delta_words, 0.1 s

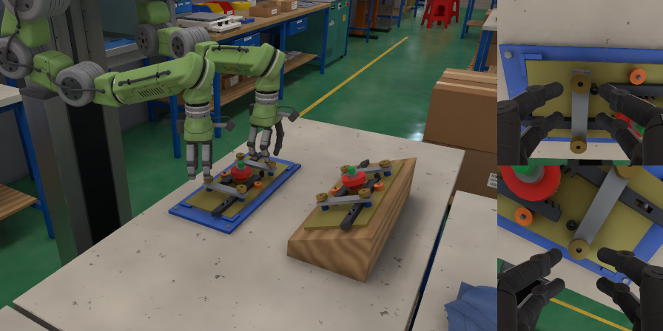R -120 518 997, 1 100 0, 0 0 -100, 36, tips 19 -26 147, 18 26 146, -18 26 146, -18 -26 146. L 49 517 1095, 0 100 0, -50 0 -87, 36, tips 18 26 147, 18 -26 147, -18 -26 147, -18 26 147. Base. Camera 598, 0 45 89, 100 0 0

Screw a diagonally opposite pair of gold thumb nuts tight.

R down 6 ccw 6 close 11t500507498i500491498m500491498r500508498 L left 1 down 7 near 3 ccw 10 close 12t500493498i500509498m500509498r500491498 B500500500
